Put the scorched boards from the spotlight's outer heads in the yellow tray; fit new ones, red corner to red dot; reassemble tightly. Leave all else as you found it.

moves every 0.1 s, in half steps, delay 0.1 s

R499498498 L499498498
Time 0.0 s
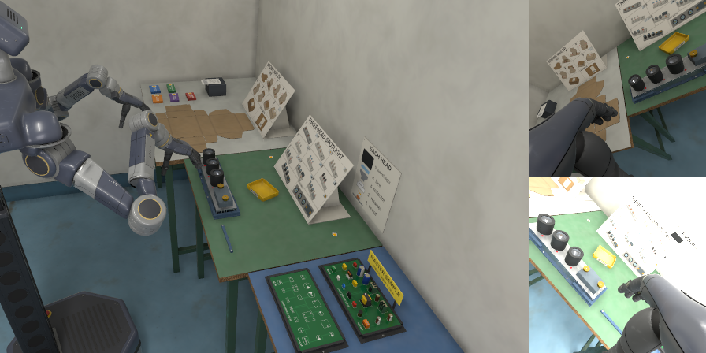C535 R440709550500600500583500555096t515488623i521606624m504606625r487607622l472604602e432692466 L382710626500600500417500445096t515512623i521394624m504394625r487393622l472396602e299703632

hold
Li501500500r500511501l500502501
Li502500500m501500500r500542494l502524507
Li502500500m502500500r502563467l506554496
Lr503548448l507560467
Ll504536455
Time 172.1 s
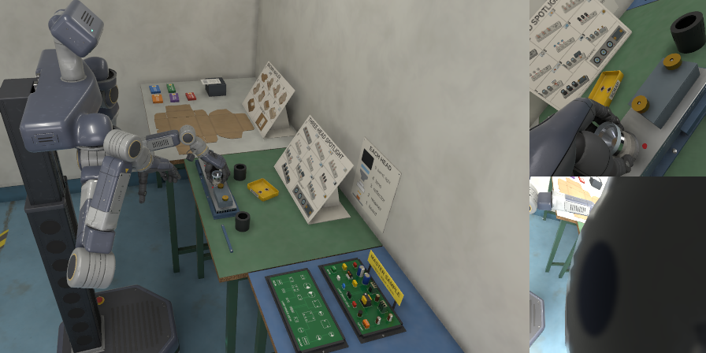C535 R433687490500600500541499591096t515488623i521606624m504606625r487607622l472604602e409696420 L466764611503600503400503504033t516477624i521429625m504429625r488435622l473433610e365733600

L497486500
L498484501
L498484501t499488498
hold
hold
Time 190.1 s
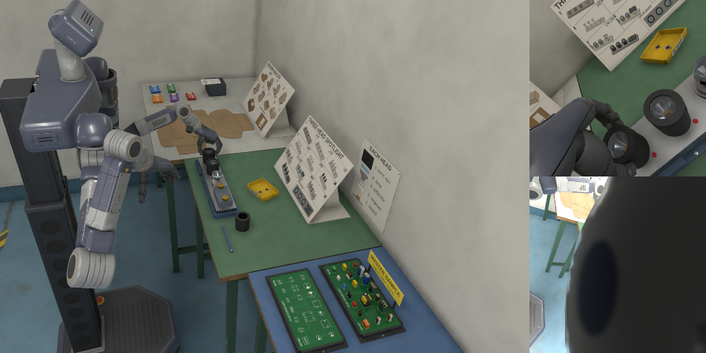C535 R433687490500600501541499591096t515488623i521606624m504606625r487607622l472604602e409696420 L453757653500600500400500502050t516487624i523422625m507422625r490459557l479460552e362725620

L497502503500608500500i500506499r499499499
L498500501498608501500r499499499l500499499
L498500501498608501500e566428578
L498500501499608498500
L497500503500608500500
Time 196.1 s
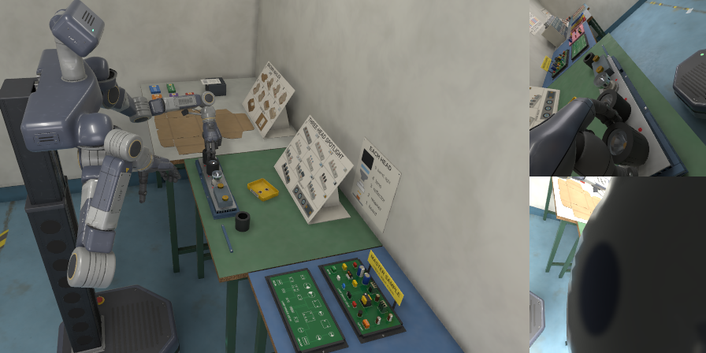C535 R433687491500600500541500591096t515488623i521606624m504606625r487607622l472604602e409696420 L453757653500600500448500586066t515493625i524412626m506413626r490460560l478459554e375707642

L500498497500394500500r500500503
L500498497499392498500i500501500r500500502l501501504
L500498497499392498500r500500502
L499498498500394500500r500500502e472552418
L499500498500394500500r500500502
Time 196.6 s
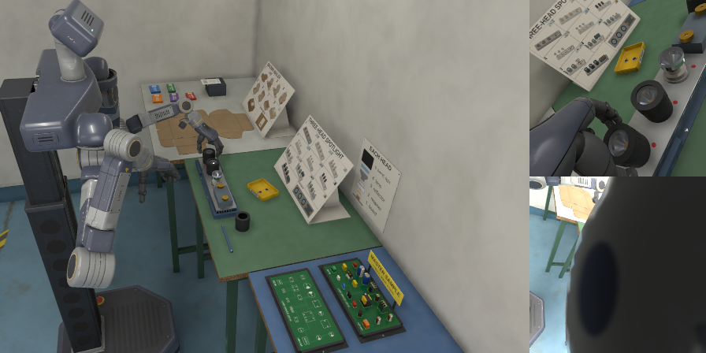C535 R433687490500600500541500591096t515488623i521606624m504606625r487607622l472604602e409696420 L453757653500600500400500500066t515493625i524413626m506413626r490460564l479461559e360724622

L500500497500394500500
L500500497501398502500
L499502498500400503500
L497502500500398503500e538500502
L497502500500396503500m500501500
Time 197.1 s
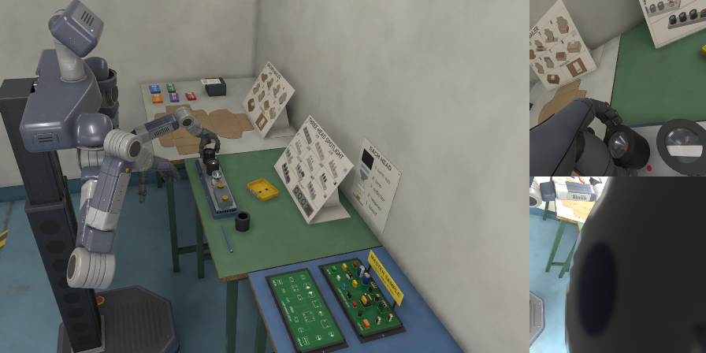C535 R433687490500600500541499591096t515488623i521606624m504606625r487607622l472604602e409696420 L453757653501600499445500416066t515493625i524413626m506413626r490460565l479461559e366731609

L497500500500394503500t500492500i500503500m500505499r500499500l500500499
L499500498501410502500t500495500i500505500m500505500r500500501l500500501
L500500497503448503500i500505500m500505500l500500501
L499500498500482503500t500502500i500504500m500505500
L497498500498496501500i500505500m500505500
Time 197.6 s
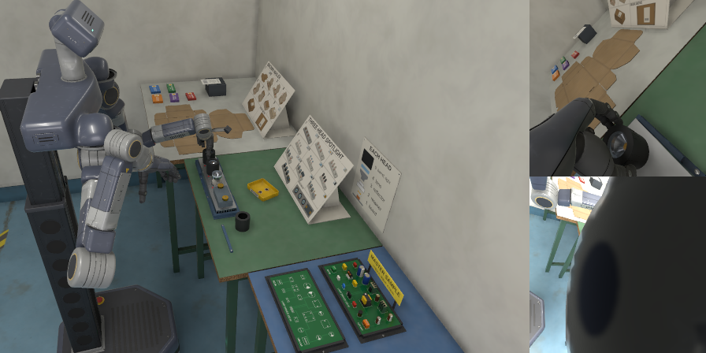C535 R433687490500600500541499591096t515488623i521606624m504606625r487607622l472604602e409696420 L453757653501600500506500400056t515490625i524419626m506420625r490460566l479461560e379727615

Lt500496500i500502500m500502500l500500499
Lt501483498i499506499m500506498r500499498l500500498
Lt502472495i499511498m500511497r500500497l501500497
L500500500501518502500t502472494i499513498m500513496r500500497e486502502
L498500501500560500500i499514498m500515497r500500497l501499497
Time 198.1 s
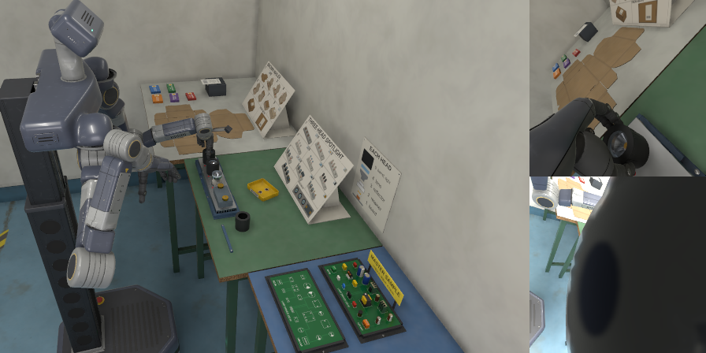C535 R433687490500600501541499591096t515488623i521606624m504606625r487607622l472604602e409696420 L453757653500600500501500400049t515486624i524422625m506422625r490460564l479461557e378727615

L498500501499592498500t502478496i499512498m500513497r500500497
L497500500500602500500t502481497i499510499m500510498r500500497l500500498e436516468
L497500500502602499500t501485498i499507499m500507499r500500497l500500498
L499500498502602499500t500488499i500506500m500506499l500500498
L499500498500604500500t499489499i500505499m500505499r500499497l500499498e469484537
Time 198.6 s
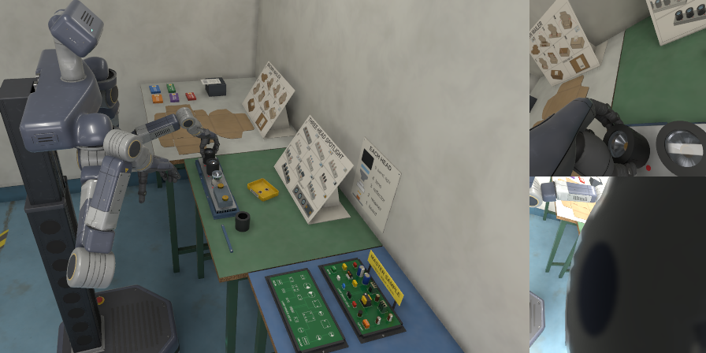C535 R433687490500600501541499591096t515488623i521606624m504606625r487607622l472604602e409696420 L453757653500600500420500439050t516487624i524422625m507422625r490460559l479460553e363730609

L497500500499606498500t499490499l500499498
L497500500499606498500
L497500500500608500500t500489499m500506499r499499499l500499499
L496500501500608500500t500488499i499506500
L497500503499608498500t500487499i499507500m500507499r500499499
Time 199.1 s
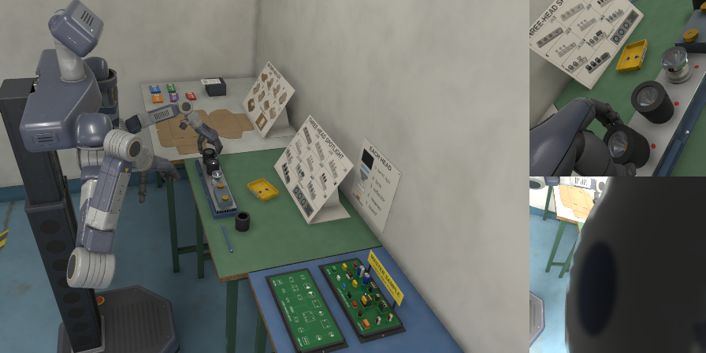C535 R433687490500600501541499591096t515488623i521606624m504606625r487607622l472604602e409696420 L453757653500600501407500536050t516487624i524421625m507422625r490459557l478458551e363719631

L498500501497608500500r500498499
L498500501498608501500t498488498
L498500501500608500500e596428547
L498500501500608500500
L498500501501598502500t499492499i500505499m500505499
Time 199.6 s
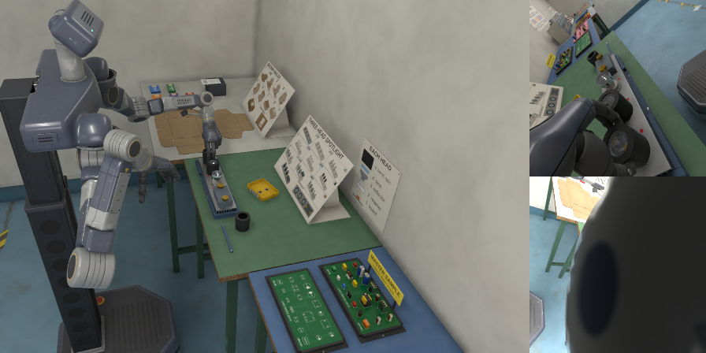C535 R433687490500600500541499591096t515488623i521606624m504606625r487607622l472604602e409696420 L453757653501600500483501599050t516486624i524421626m507421626r490457556l478458551e385701645

L498498501501560502500t500498500i500502500m500502500
L498498501501524502500t500501500i500499500m500499500
Lt500503500i500498500m500498500
L496500501501492502500t500504500i500497500m500497500
L497500500501450502500t500505500i500496500m500496500e453522503
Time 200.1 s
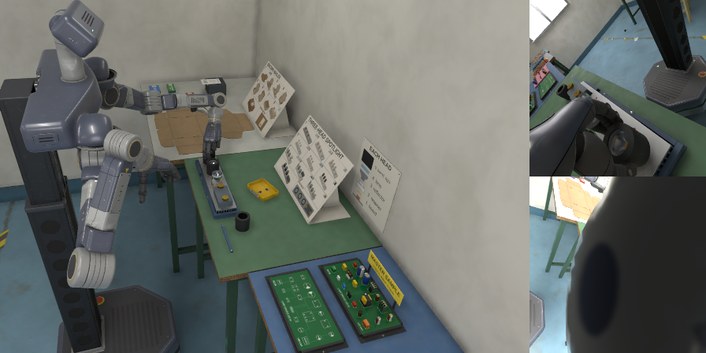C535 R433687490500600500541499591096t515488623i521606624m504606625r487607622l472604602e409696420 L453757653501600500508500600056t516489624i524418626m507418626r490457556l478458551e393697645

L496500498500412500500t499505500i499495500m500493499r500500503l500500503
L496500498500396500500t499503500m500496500r500502506l500501504
L497498497500392500500r500504505l501502506
L497498497499392498500r500502505e413564450
L500498497499394498500r500501504l500500502
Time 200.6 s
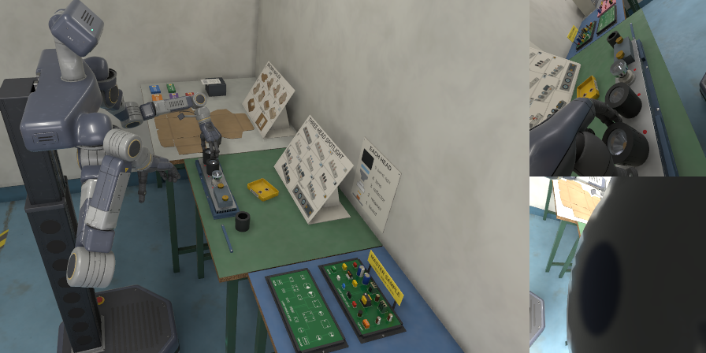C535 R433687491500600500541500591096t515488623i521606624m504606625r487607622l472604602e409696420 L453758653500600500423500564066t516494624i523413626m507413626r490460562l479460557e367713638

L500498497500394500500r500499503l500500502
L500498497500394500500r500500502
L500498497500394500500
L499500498500394500500l500501501
L499500498500392500500
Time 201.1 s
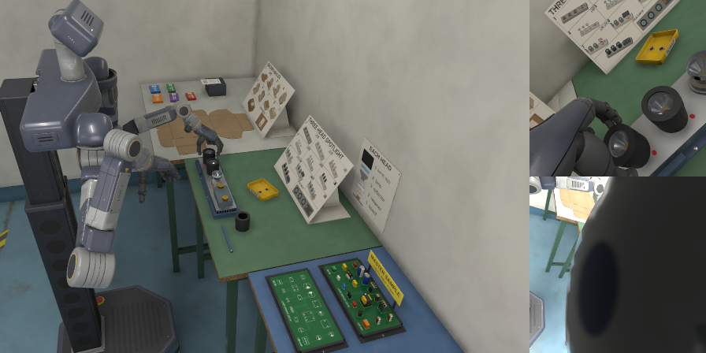C535 R433687490500600500541500591096t515488623i521606624m504606625r487607622l472604602e409696420 L453757653500600500405500468066t516494624i523413626m507413626r490460566l478461559e360728615

L499502498500392500500e529520457
L499502498500394503500
L497502500500394503500t499497500i500503500m500503500
L497502500500392503500t500493500i500502500m499503499l501500499
L497500500500402503500t500495500i500503499m500504499l501500500e573478540
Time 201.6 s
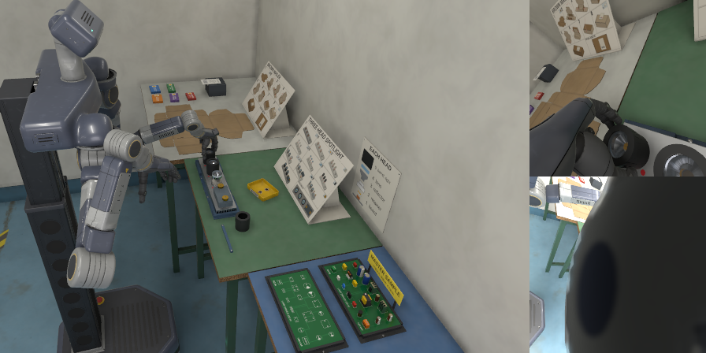C535 R433687490500600500541499591096t515488623i521606624m504606625r487607622l472604602e409696420 L453758653501600499478499402061t515491624i523415626m507415625r490460566l479461560e372729612

L499498498503440503500t500489500i500510500m500511500
L499500498503476503500t500501500i500512500m500511500
L497500500t500494500i500501500m499500500l500500499
Lt502481497i499503499m499504498r500500498l500500498
L497500500498500501500t503468494i499508499m500509497r500500497l500500497
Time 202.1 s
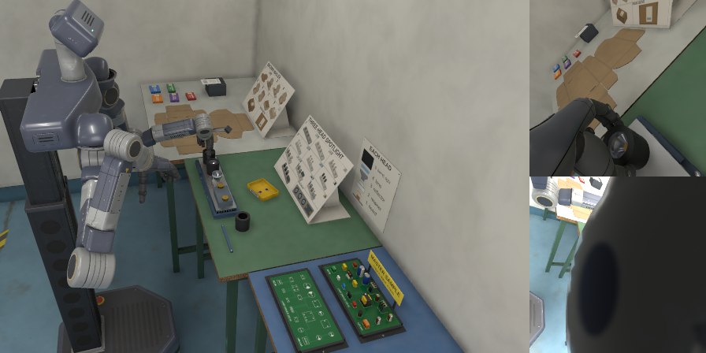C535 R433687490500600500541499591096t515488623i521606624m504606625r487607622l472604602e409696420 L453757653501600500506500400051t515486624i523421625m506420625r490460565l479461559e379727616

Lt503469493i499511498m500512496r500500497l501500497
L497500503500508500500t502467492i499516498m500517496r500500497
L497500503500544500500i499516497r500500497l501499498
L497500503498578501500r500500497l500500498e441516477
L498500501500592500500r500500497l500500498
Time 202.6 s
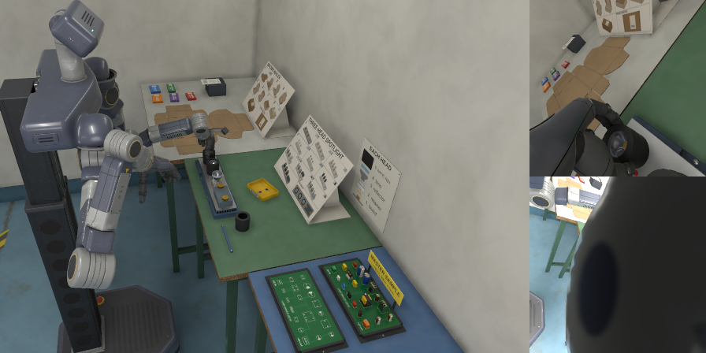C535 R433687490500600501541499591096t515488623i521606624m504606625r487607622l472604602e409696420 L453757653500600499476499403049t515485625i524422625m506422625r490460560l479461555e372729613

L497500500500596500500
L497500500502596499500t502466491i498514498m500515496r500499498l500499498e455502491
L498502501502594499500
L498500501502594499500
L498500501500596500500r500499499l500499499
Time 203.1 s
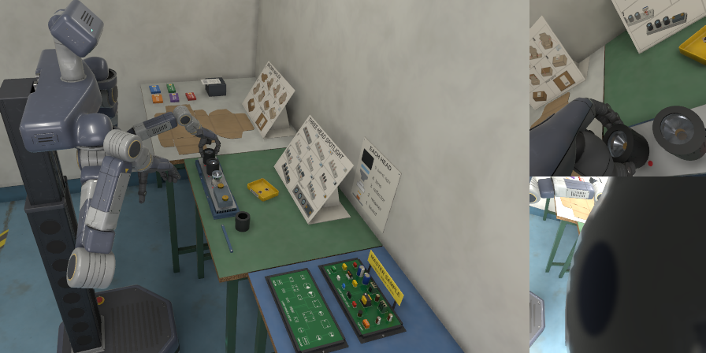C535 R433687490500600501541499591096t515488623i521606624m504606625r487607622l472604602e409696420 L453757652500600500409500458049t515485624i524422625m507421625r490460558l479460552e361729614

L497502503500596500500
L497502503499594498500
L498502501499594498500t501467491r499499499l500499499
L498502501499596498500
L498502501500596500500e548440572
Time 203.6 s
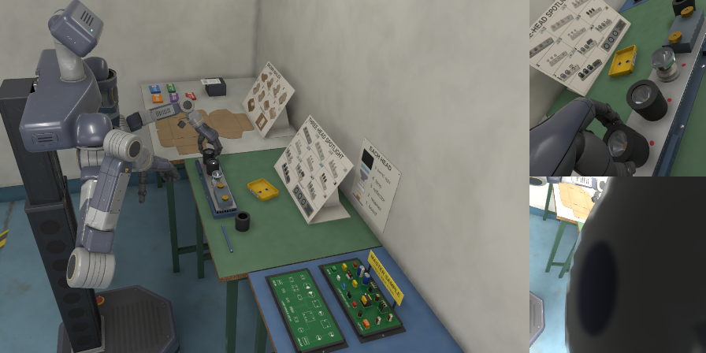C535 R433687490500600501541499591096t515488623i521606624m504606625r487607622l472604602e409696420 L453758653500600500411500545048t516485624i524422625m507421625r490458556l478458551e363717634

L500500503500588500500i499516497r500498499
L498500501499562498500
L500500500499536498500
L499500498500526500500
L499500498500526500500t497468492
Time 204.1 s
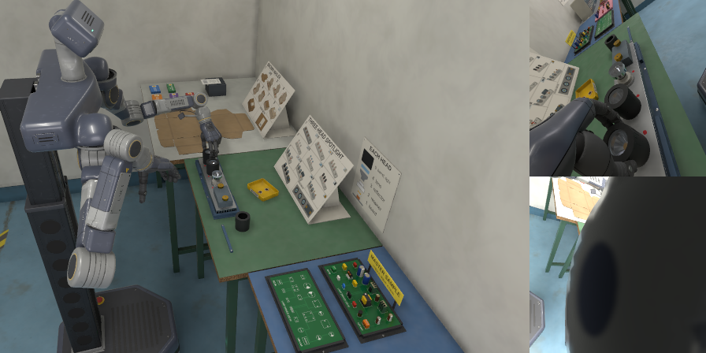C535 R433687490500600500541499591096t515488623i521606624m504606625r487607622l472604602e409696420 L453758653500600500445500583048t518484624i524421625m506421625r490457556l478458551e374707643

L499500498500524500500
L499500498500524500500
L497500500500526500500
L497500500500524500500t496468491
L499500498500516500500
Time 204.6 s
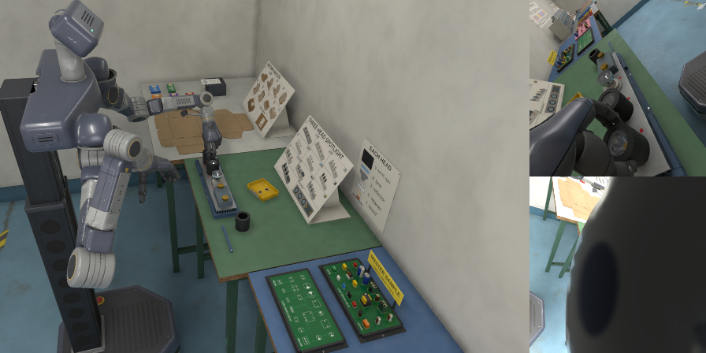C535 R433687490500600500541499591096t515488623i521606624m504606625r487607622l472604602e409696420 L453758653500600500464500593048t520484624i524421625m506421625r490457556l478458551e380704644

L497500500500512500500
L497500500500512500500t492468491
L497500500500510500500
L497498500500498500500t490468491
hold
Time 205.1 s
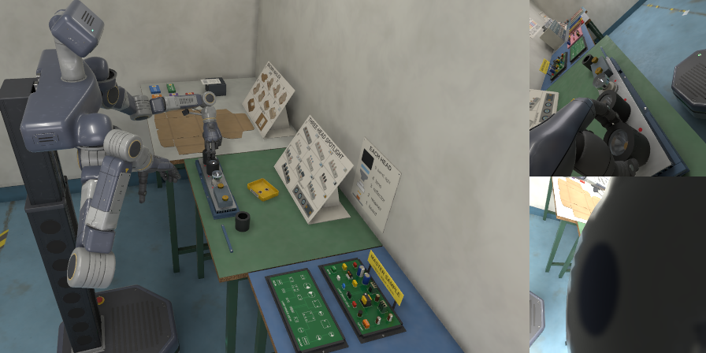C535 R433687490500600500541499591096t515488623i521606624m504606625r487607622l472604602e409696420 L453758653500600500467500594048t521484624i523420625m505422625r490457556l478458551e381703645

Lt489468491
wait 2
Lt495483497i500510499m501509498
Lt499498500i500501500m500501500
Lt500501500i500499500m500499500
Lt499502500i500498500m500497500
Lt499503500i500497500m500497500
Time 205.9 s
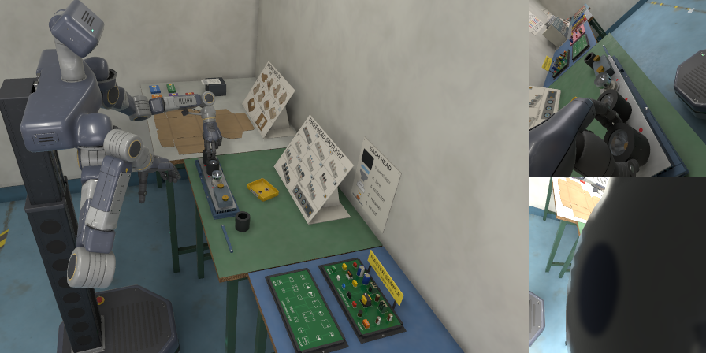C535 R433687490500600500541500591096t515488623i521606624m504606625r487607622l472604602e409696420 L453757653500600500467500594052t521486624i523418625m505420625r490457556l478458551e381703645

Lt498508500i500493500m500494500r500501502l500501501
Lt497508500i500493500m501494500r500502504l500502504
Lt496505500i500497500m501497500r500504505l501503504
Lt497501500i500501500r500501506l501501505
Lt498499500r500500504
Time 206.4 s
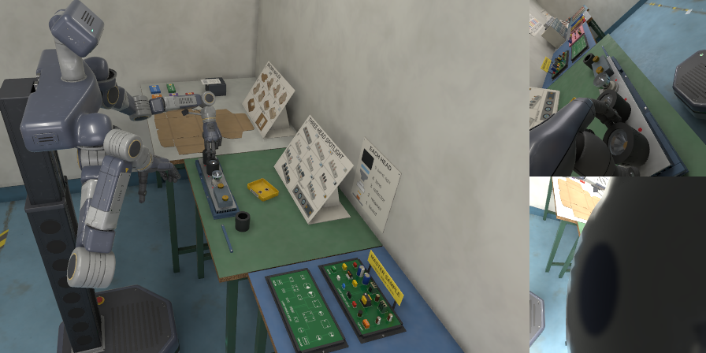C535 R433687491500600500541500591096t515488623i521606624m504606625r487607622l472604602e409696420 L453757653500600500468500595067t517494625i523411625m506413625r490460560l478461555e381703645

Lr500499503l500500503
Lr500500502
Lt499500500r500500502l500500502
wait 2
Lr500501501
L499496498
L499480498
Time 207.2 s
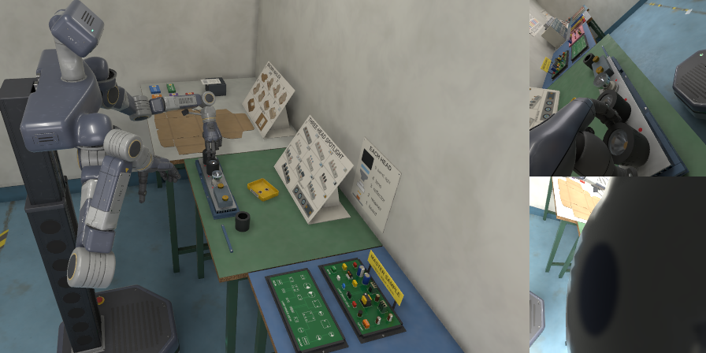C535 R433687491500600500541500591096t515488623i521606624m504606625r487607622l472604602e409696420 L453757653500600500468500595066t515493625i523413625m506413625r490460566l478461559e381703645

L499458498
L499452496
L501456489500498500500
L511464470500492500500
L521472448500488500500
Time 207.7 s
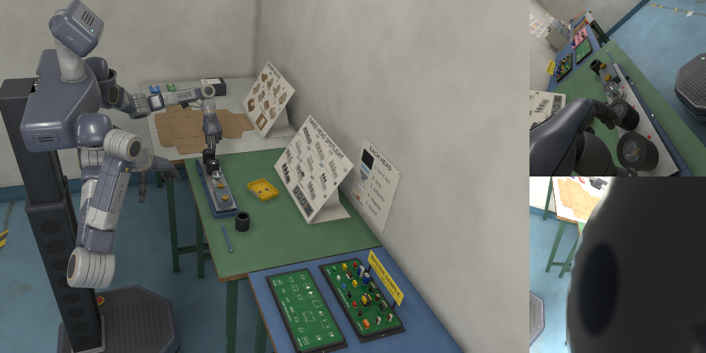C535 R433687491500600500541500591096t515488623i521606624m504606625r487607622l472604602e409696420 L454746650500600500465500594066t515493625i523413625m506413625r490460566l478461559e380702646

L532480420500482500500e497520487
L539482401500478500500e499524483
L543486393499478498500e506526476
L546490390499476498500e515526474
L546494390500474500500e520524475
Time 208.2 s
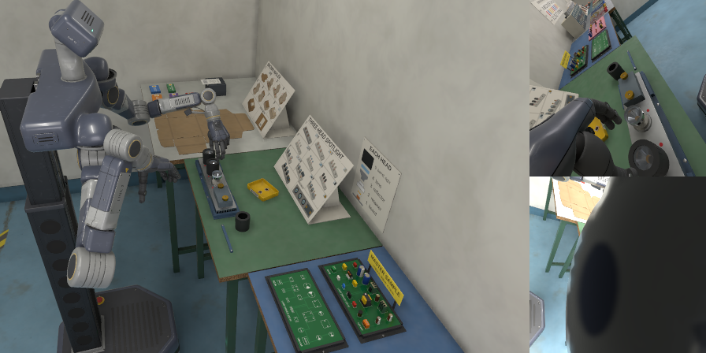C535 R433687490500600500541499591096t515488623i521606624m504606625r487607622l472604602e409696420 L466742624500600500447500585066t515493625i523413625m506413625r490460566l478461559e381708640

L543498390500476500500e525522474
L543500390499476498500e531518471
L544502391499474498500e536514472
L544506391499474498500e543510471
L544508391499476498500
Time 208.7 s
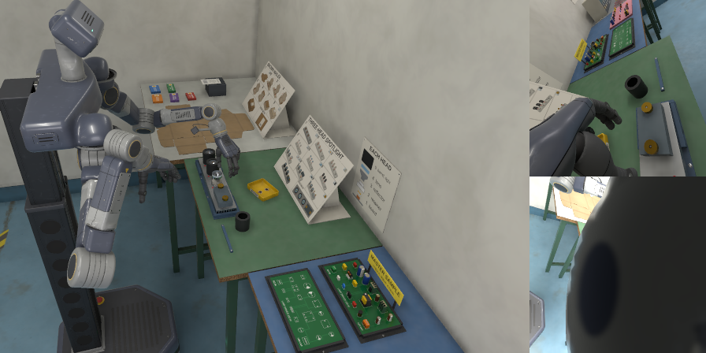C535 R433687490500600500541500591096t515488623i521606624m504606625r487607622l472604602e409696420 L478743593500600500428500570066t515493625i523413625m506413625r490460566l478461559e390712633

L544512391499476498500
L544516391502476499500
L542522396502476499500
L541528400499476498500e556496452
L533536419499480498500
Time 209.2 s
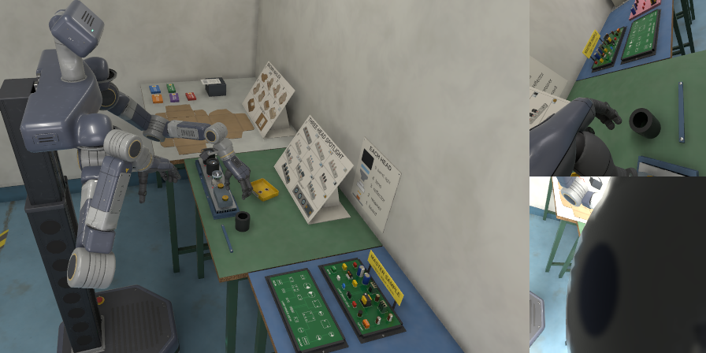C535 R433687490500600500541499591096t515488623i521606624m504606625r487607622l472604602e409696420 L491748563500600500415500552066t515493625i523413625m506413625r490460566l478461559e406713620

L524540442502486499500
L512542468502492499500
L505538490
L500522500
hold
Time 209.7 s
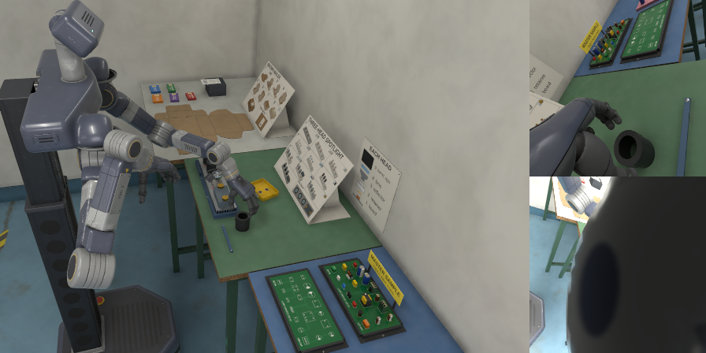C535 R433687490500600501541499591096t515488623i521606624m504606625r487607622l472604602e409696420 L495758554500600501411500546066t515493625i523413625m506413625r490460566l478461559e410714614

L497500503
hold
L498500501
L501510504
L504520507497500500500
L502526506
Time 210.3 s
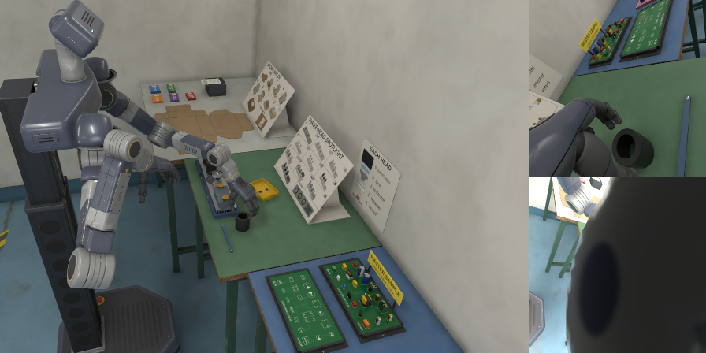C535 R433687490500600501541499591096t515488623i521606624m504606625r487607622l472604602e409696420 L495760555500600500411500546066t515493625i523413625m506413625r490460566l478461559e409715613

L501530504
L498526501
L497518500
L497508500
hold
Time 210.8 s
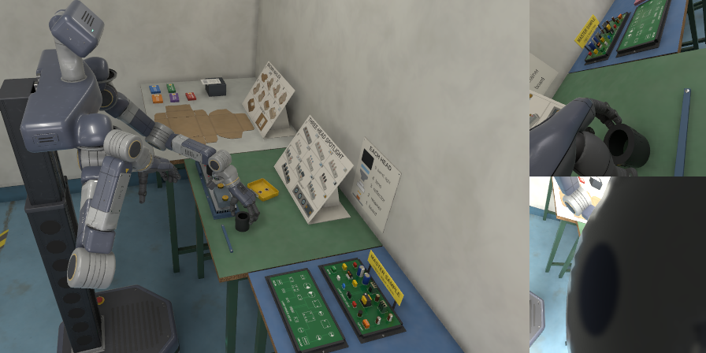C535 R433687490500600501541499591096t515488623i521606624m504606625r487607622l472604602e409696420 L496766555500600499411500546066t515493625i523413625m506413625r490460566l478461559e408716612

hold
Lt500493500i501507500m500505500
L498500501t500490500i501510500
Lt500496500i500505500m500505500
Lt500497500i500504500m500505500
Lt500496500m500502500
Lt501483498i499509499m500507498r500500498l501500498
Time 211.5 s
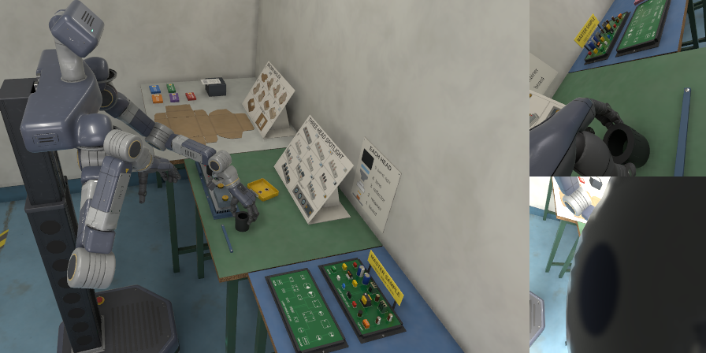C535 R433687490500600501541499591096t515488623i521606624m504606625r487607622l472604602e409696420 L496767555500600499411500546052t515487625i524421626m506420626r490460566l478461559e408716612

Lt502472494i498514498m500512497r500500497
Lr500500497l501500497
Lt502475495i499515498m500512497r500500497
Lt502480496i499513498m500510498r500500497l500500498
Lt501484497i499511498m500508498r500500497l500500498
Lt501487498i499509499m500507499r500500497l500499498
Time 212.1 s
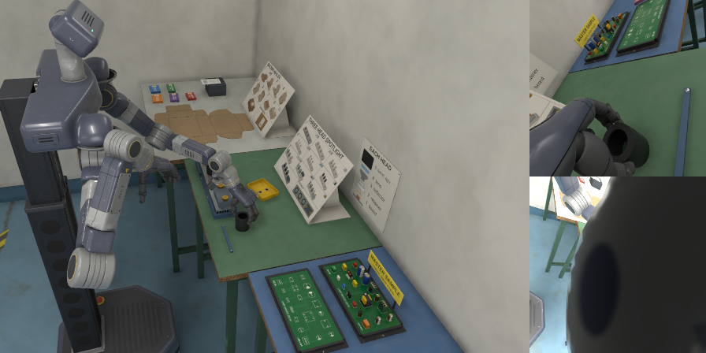C535 R433687490500600501541499591096t515488623i521606624m504606625r487607622l472604602e409696420 L496767555500600499411500546049t515485624i525421625m506421625r490460561l479460555e408716612

Lt501488498i499507499m500505499r500499497l500499498
L496488501t501490499i499506500m500504500l500499498
L497468503500498500500r500499498l500499498
L497448508500494500500t501489499l500499498
L489434518500488500500m500505499r499499499e503488519
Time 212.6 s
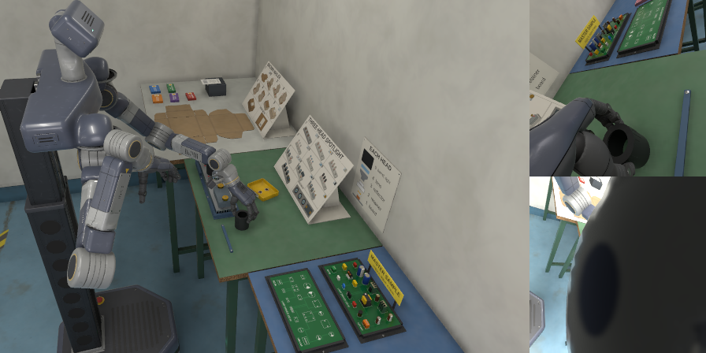C535 R433687490500600501541499591096t515488623i521606624m504606625r487607622l472604602e409696420 L496762555500600499411501545050t515486624i524421626m506421626r490459557l478459552e409715613

L480430535500474500500
L469432556500456500500t501490499m500504499r500499499
L459440575500442503500i499505499r500498499
L452450588500432503500t501491499
L448462597501424502500
